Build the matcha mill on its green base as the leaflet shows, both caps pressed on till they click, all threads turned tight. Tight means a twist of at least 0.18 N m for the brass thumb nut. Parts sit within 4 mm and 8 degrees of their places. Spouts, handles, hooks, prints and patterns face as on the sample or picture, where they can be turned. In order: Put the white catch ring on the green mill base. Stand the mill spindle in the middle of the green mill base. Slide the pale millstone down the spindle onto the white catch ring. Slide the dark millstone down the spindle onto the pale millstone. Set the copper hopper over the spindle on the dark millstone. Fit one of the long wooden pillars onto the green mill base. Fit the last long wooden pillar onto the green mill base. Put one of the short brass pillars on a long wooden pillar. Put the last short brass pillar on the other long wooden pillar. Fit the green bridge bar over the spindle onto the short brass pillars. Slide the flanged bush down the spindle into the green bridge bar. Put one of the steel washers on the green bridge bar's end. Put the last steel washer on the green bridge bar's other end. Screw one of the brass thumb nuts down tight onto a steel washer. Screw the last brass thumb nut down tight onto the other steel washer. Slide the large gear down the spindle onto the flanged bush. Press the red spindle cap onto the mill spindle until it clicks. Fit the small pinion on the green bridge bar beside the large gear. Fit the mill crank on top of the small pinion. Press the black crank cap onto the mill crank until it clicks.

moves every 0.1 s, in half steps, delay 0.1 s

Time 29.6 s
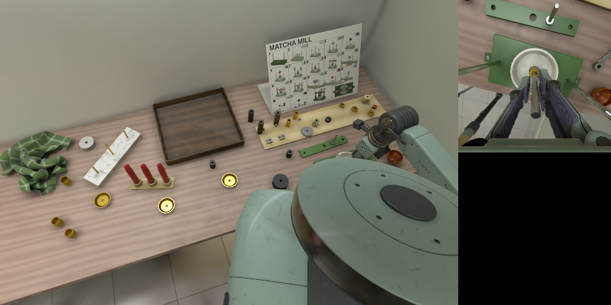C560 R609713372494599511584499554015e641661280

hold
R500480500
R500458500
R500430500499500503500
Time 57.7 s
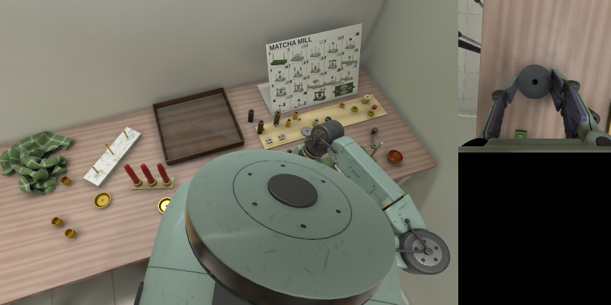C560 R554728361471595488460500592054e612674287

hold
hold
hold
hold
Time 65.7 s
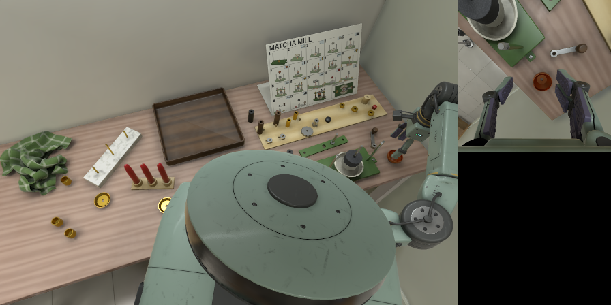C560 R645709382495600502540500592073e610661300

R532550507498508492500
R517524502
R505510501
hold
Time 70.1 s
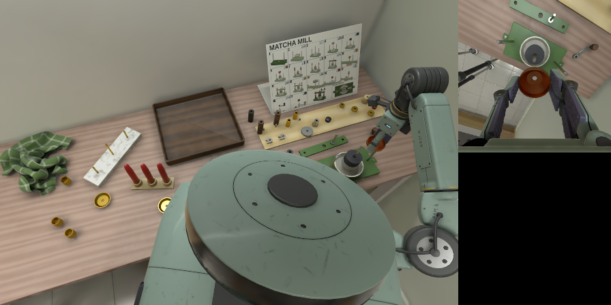C560 R612681368501600500573500568051e605652284

R498500501
R488510511
R478518522
R474526524
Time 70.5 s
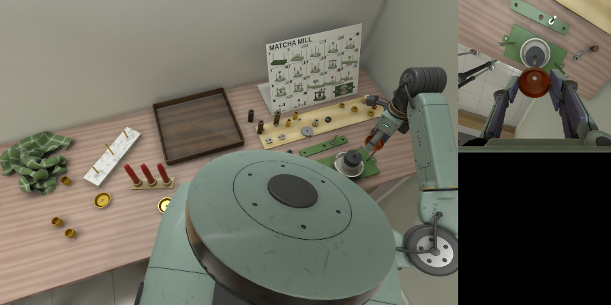C560 R610683370500600500573500568051e605652285

R482526517
R491524508
R498516504503500501500
R500510500
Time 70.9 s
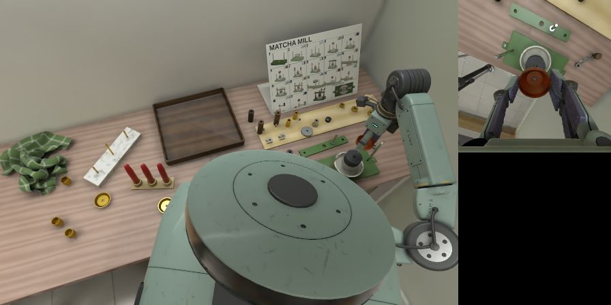C560 R607688373500600500573500568051e606654287

hold
hold
hold
R500516500
R500534500
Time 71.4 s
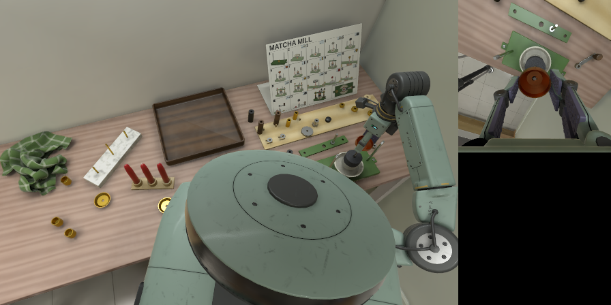C560 R607689373500600501573500568051e606655286

R501550502
R501554502
R501552502
R503542501
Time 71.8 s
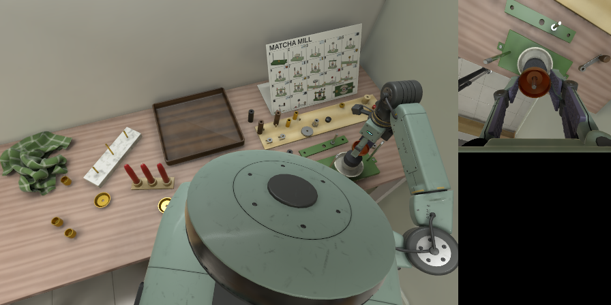C560 R607696373500600500573500568051e608659285

R503530501
R500518500
R500510500
hold
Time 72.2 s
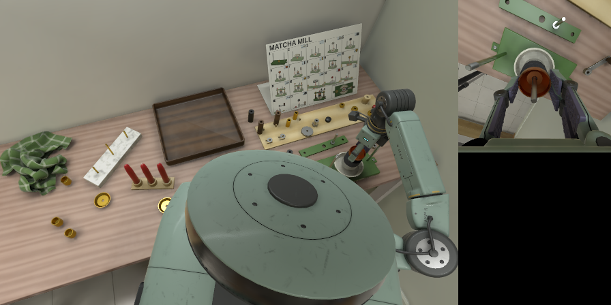C560 R608705373500600501573500568051e609663285

hold
R500502500500500500510
hold
hold
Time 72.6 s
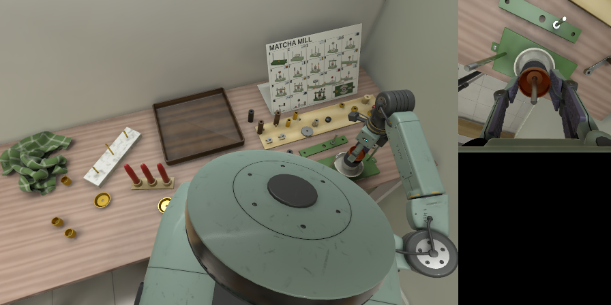C560 R608705373500600500573500568052e609663285

hold
hold
hold
R500478500
R500452500
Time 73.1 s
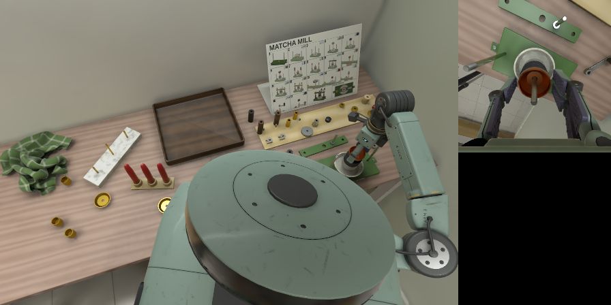C560 R608705373500600501573500568061e609663285

R500420500
R493406504
R464430518501500502500
R429468533502500503480
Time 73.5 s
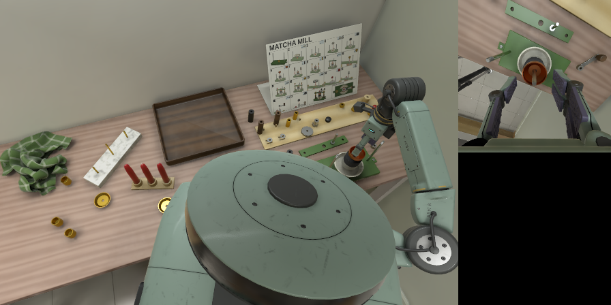C560 R607691373500600501573500568061e607656287

R408506545502500503500
R401522549505500504500
R400530550505500504500
R399530549506500506500e501494550
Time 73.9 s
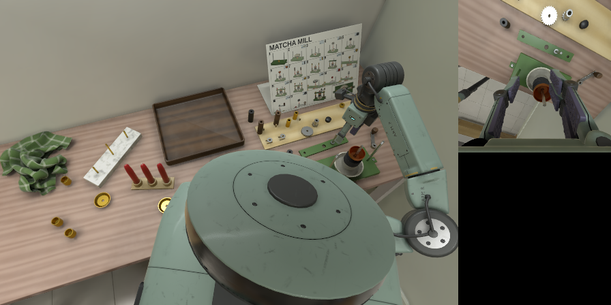C560 R591689382498600503573500568048e607653295

R397530550506500506500e497490555
R400530548506500506500e498498561
R401530549506500506500e507524577
R401530549506500506500e504528583
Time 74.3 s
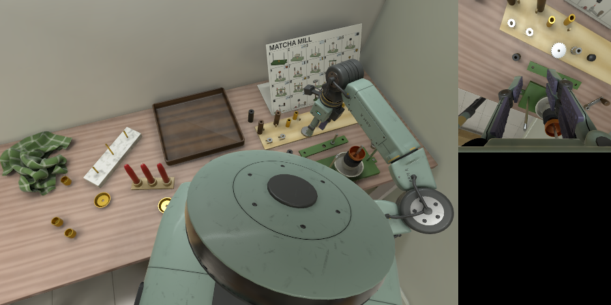C560 R570695392495600506573500568041e607651307

R400530550506500506500
R401530549506500506500
R400528548506500506500e485526591
R406528545505500504500e484534590
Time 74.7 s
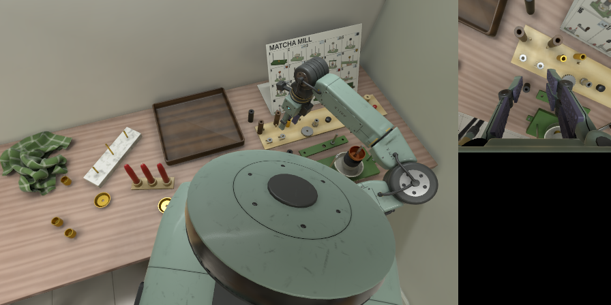C560 R552700402492599509573500568041e606654324

R422522537505500504500
R447516528
R475506512
R491502505
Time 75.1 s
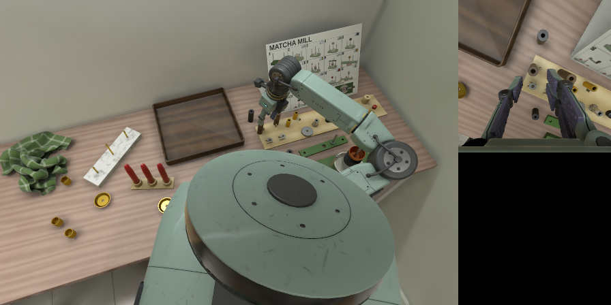C560 R534706410489599511573500568041e602658339

hold
hold
hold
hold
R502518499503498501500
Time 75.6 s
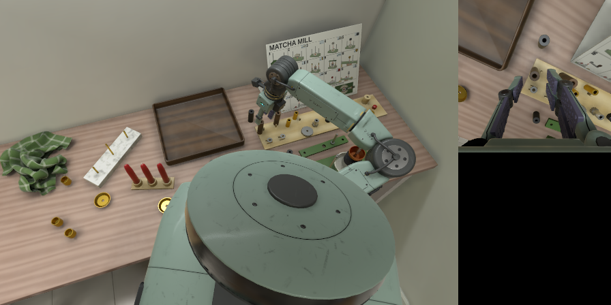C560 R532706411488599512573500568041e602658340

R501536497
R501546497
R500542500
R502538499
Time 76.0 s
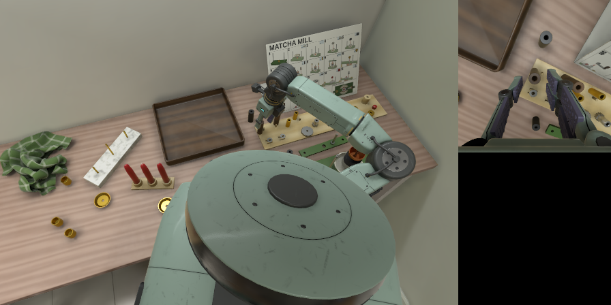C560 R532713411488598513572500569041e603661339

R500526500
R500514500
hold
hold
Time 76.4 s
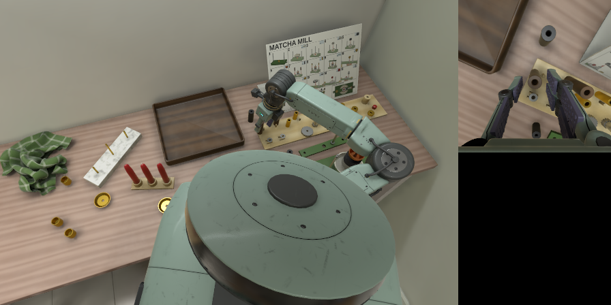C560 R533718411488598513572500569041e604663340

R500500500500500500474
hold
hold
hold
hold
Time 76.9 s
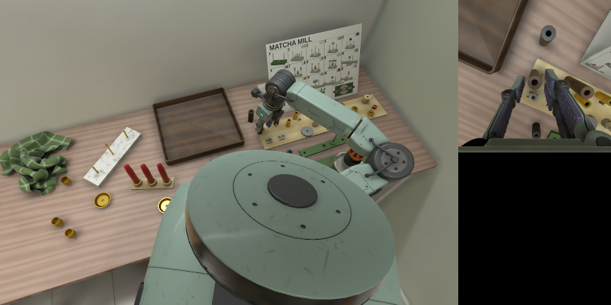C560 R533718411488598513572500569031e604663340

hold
hold
hold
R500498500500500500494
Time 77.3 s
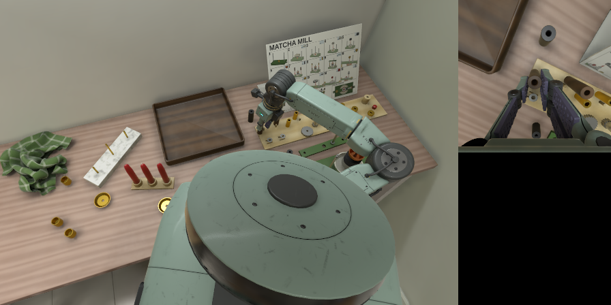C560 R533718411488598513572500569020e604663340

hold
R500500500
hold
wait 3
R500478500
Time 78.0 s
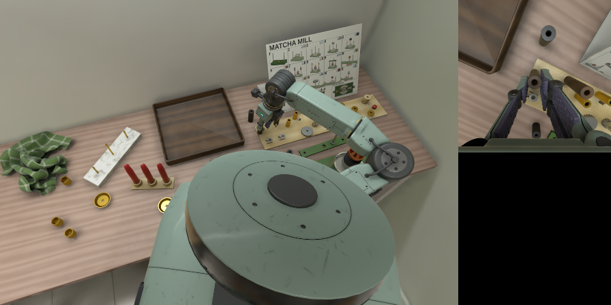C560 R532718411488598513572500569020e604663340

R503454498
R519432485
R539426468
R562436451
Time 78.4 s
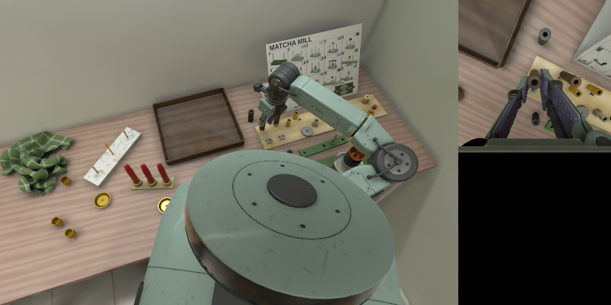C560 R535708409488598513572499569020e603660337

R575450439
R584456434
R584458434
R584458434
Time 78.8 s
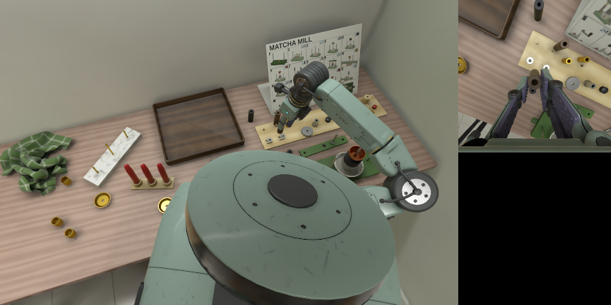C560 R548698398488598514573499569020e608659320

R583458432
R585458431498502501500
R584460434e492488405
R584460434e484478403
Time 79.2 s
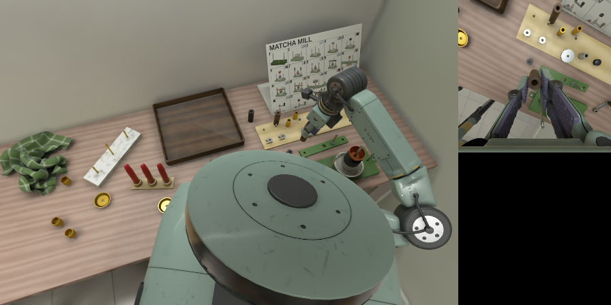C560 R565689384488598514573499568020e611663301

R586456433e473466400
R583460432e476482417
R581466436e475486427
R567476448e474482441
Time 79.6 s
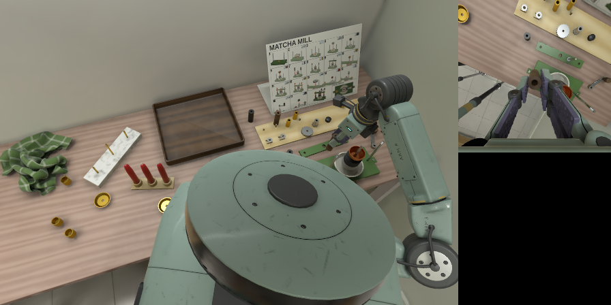C560 R584679368487598514573500568019e606658281

R546486464e480484461
R523492480
R508498493
hold
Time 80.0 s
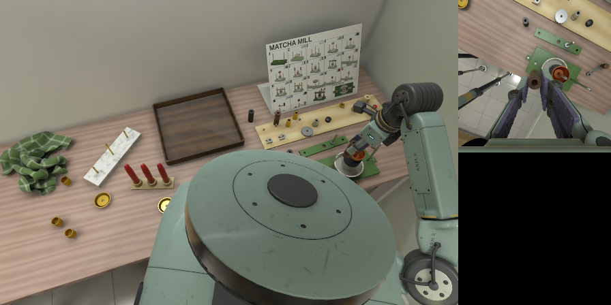C560 R593676361488598513573500568019e602656272

hold
R491510512
R481520523499500498500
R479528524
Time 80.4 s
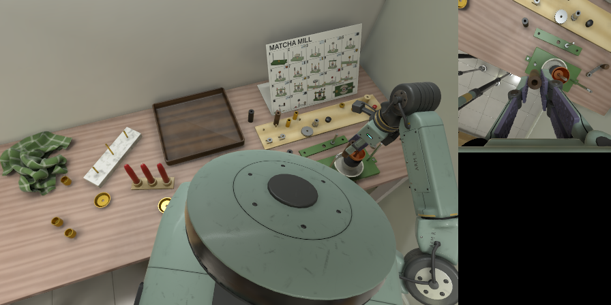C560 R592677362488598513573500568019e602656272

R487528517
R493524508
R498518504
hold
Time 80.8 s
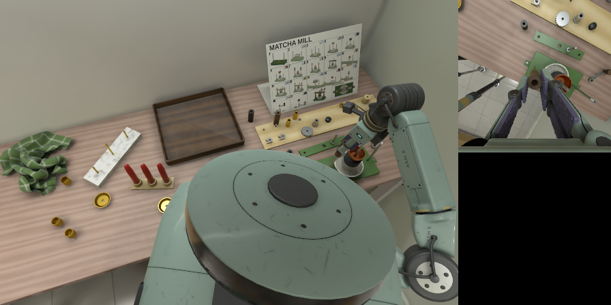C560 R589683366489599513573500568019e604657275

hold
hold
R500518500
R500538500
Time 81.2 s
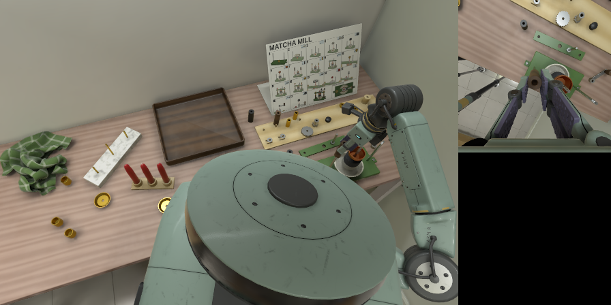C560 R589684366489599513573500568019e604657275

R500556500
R500562500
R500564500
R500564500
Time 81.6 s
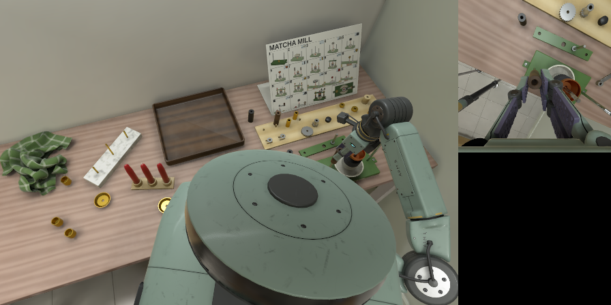C560 R589696366488599513573500568020e605663273

R500564500
R500564500
R500556500e501520493
R499548498
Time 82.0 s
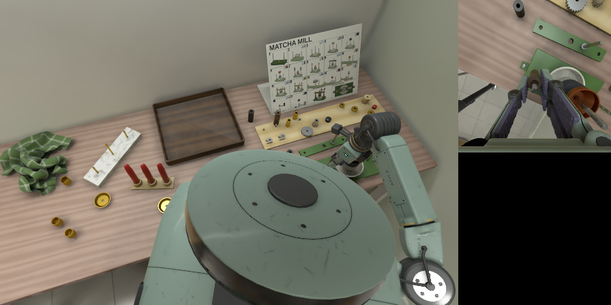C560 R589709366488599513573500568020e606670271

R499536498
R500522500500500500500
R500512500
hold
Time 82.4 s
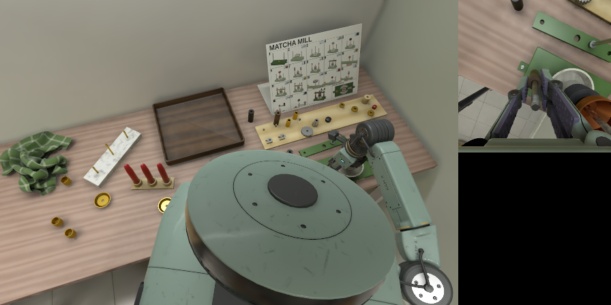C560 R589715366488599513573500568019e606673270

hold
R500500500500500500510
R500500500500500500509
hold
hold
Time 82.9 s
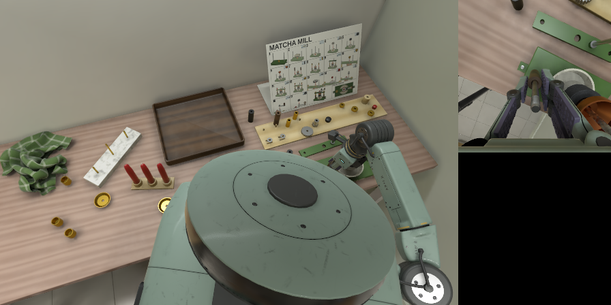C560 R589716366488599513573500568025e606673270

hold
hold
R500480500
R500458500
R500428500
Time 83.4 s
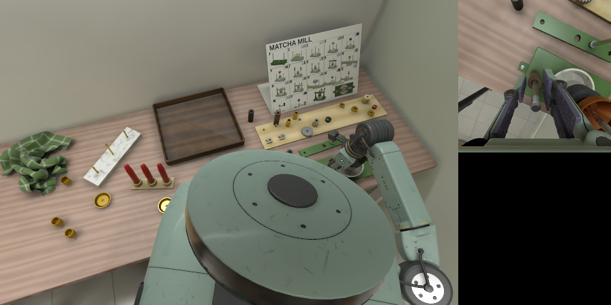C560 R589714366488599513573500568029e606673270

R500408500
R499398503
R494406510498498501512
R473446538498492501500
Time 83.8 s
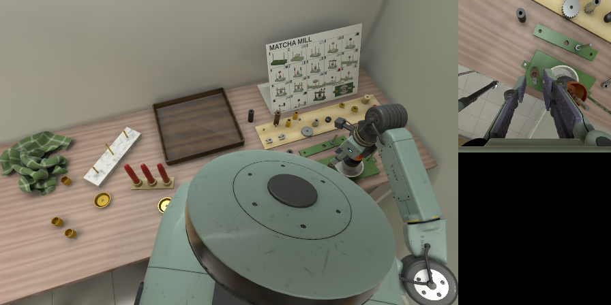C560 R589697366489599513573499568029e605664272

R451492567498488501500
R441522582500486500500
R440528585500486500500
R438528586500484500500
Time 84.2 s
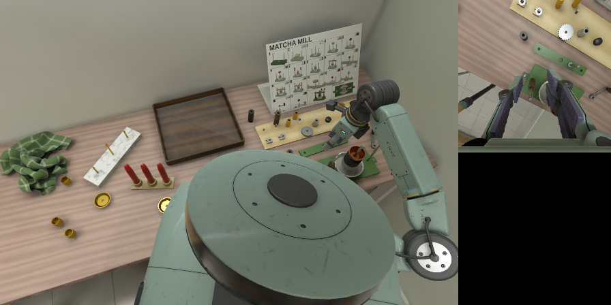C560 R581692377487599511568501573041e607658286

R439528583502484499500e502488593
R439528583503486501500
R439528583503486501500
R440528585501484502500
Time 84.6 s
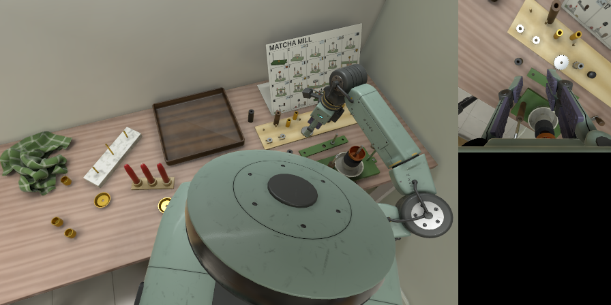C560 R570697392487599509560501580041e609656306

R440530585502484499500
R440528585502486499500
R443526578502486499500
R455522562501490502500
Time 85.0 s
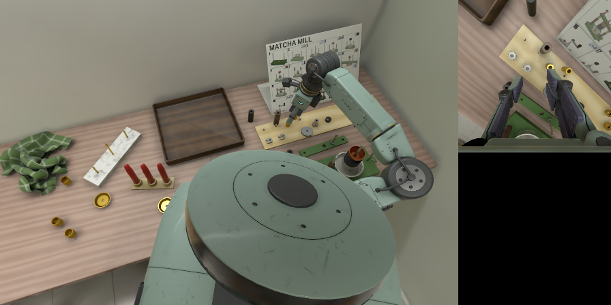C560 R557703412485599508550501586041e606656328

R469516543503492501500
R485508522
hold
hold
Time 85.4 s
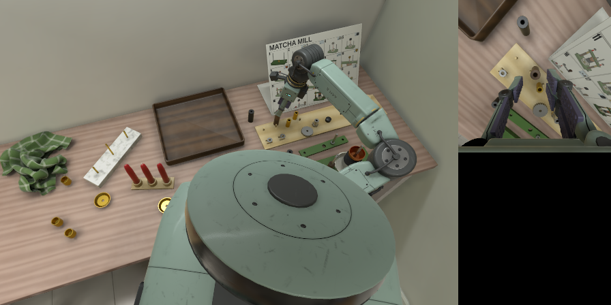C560 R550706422485599507545500589041e602658339

hold
R500518500
R501536502
R503548501
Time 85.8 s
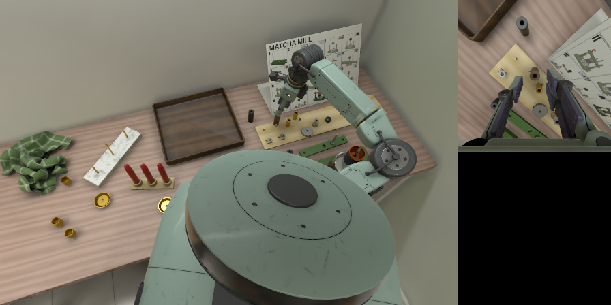C560 R550707422485599508545500589041e602658339

R502544499
R499536498
R500526500
R500514500
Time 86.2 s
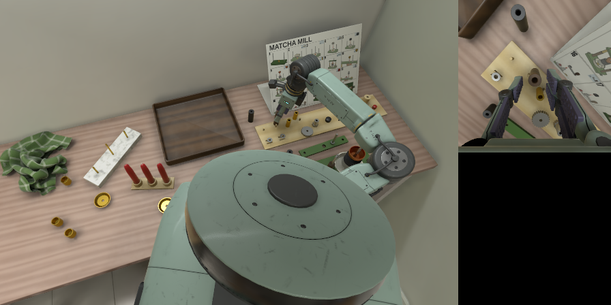C560 R550716422485599508545500589041e604663339

hold
hold
R500500500500500500474
hold
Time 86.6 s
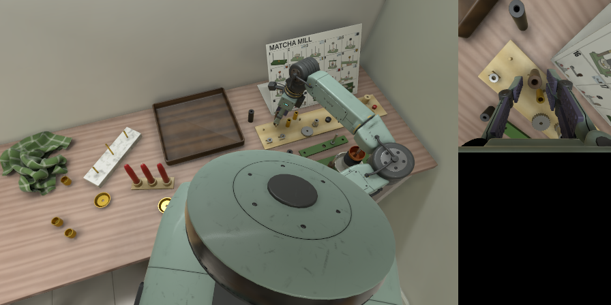C560 R550718422485599508545500589041e604663339

hold
hold
hold
hold
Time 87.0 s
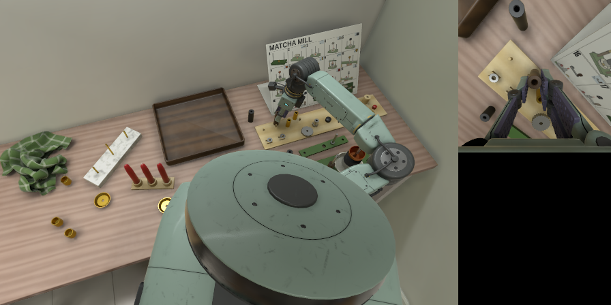C560 R550718422485599508545500589020e604663339

hold
R500498500500500500494
hold
R500500500
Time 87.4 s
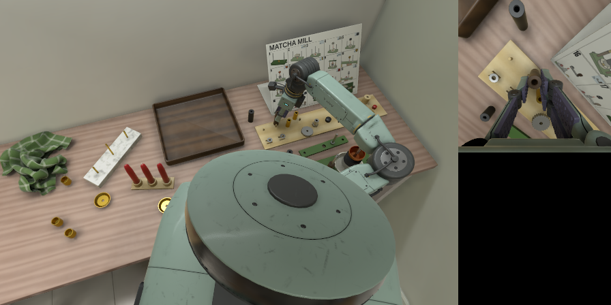C560 R550718422485599508545500589020e604663339

hold
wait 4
R500480500
R503458498500502500500
R517438490500506500500
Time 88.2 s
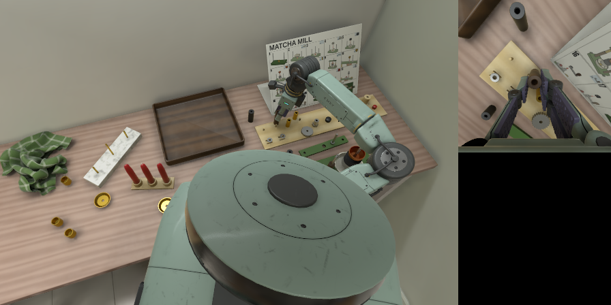C560 R550715422485598508545500589019e604663339

R534432478500512500500
R558442465501518502500
R577458454500524500500
R588466448498526501500
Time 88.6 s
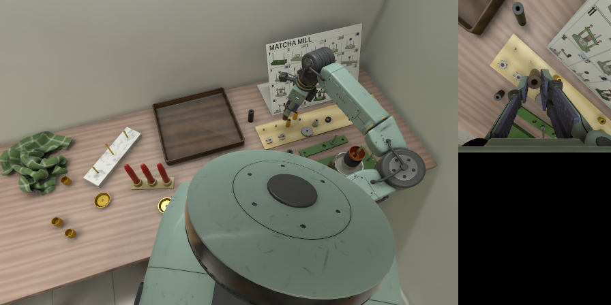C560 R559703417485598510554499584019e605657332

R587468446498526501500
R587468446498528501500
R587468446499528498500
R586470449499526498500
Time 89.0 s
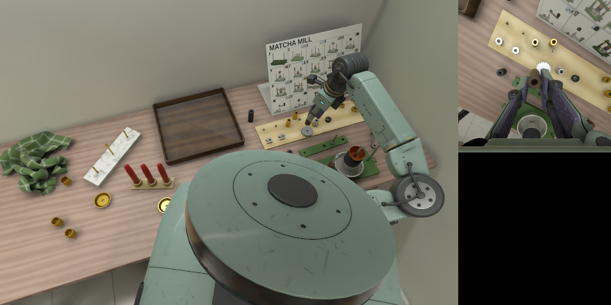C560 R577696405487598512570500572019e608656314

R586470449499526498500
R588468448500528500500
R585468447500528500500e490484439
R585468447498526501500
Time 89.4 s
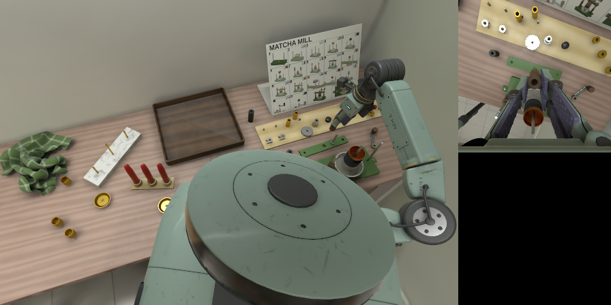C560 R594690394490598515582500557019e608654300

R588468448499528498500
R586468449499528498500
R588468448499528498500
R587468446500526500500e494500469
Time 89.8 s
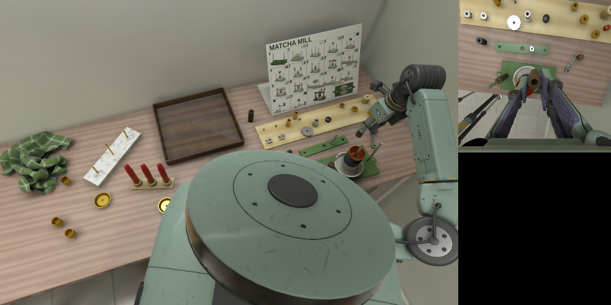C560 R612683383493598516592500540019e605652289

R580470450500524500500e498506476
R565476461500520500500
R545484474499514498500
R523494487
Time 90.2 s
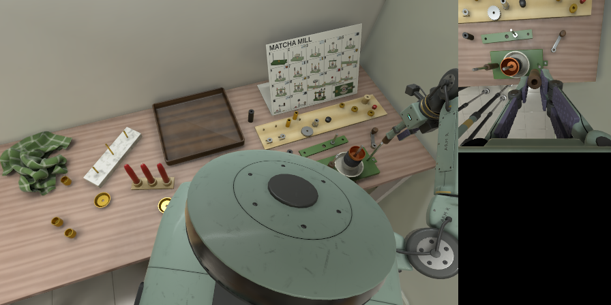C560 R627677373495598518597501525019e604652283

hold
R500500500500500500500
hold
R498502504
R497510515
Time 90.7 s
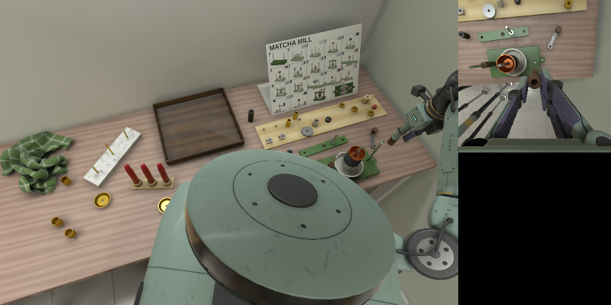C560 R629677372496598517597500523019e604651283

R495520528
R495526528
R498528520
R499522510
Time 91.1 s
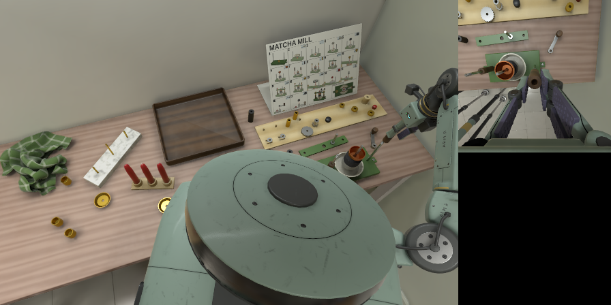C560 R628681377496598517597500523019e605653286

R499518503
hold
hold
R500500500
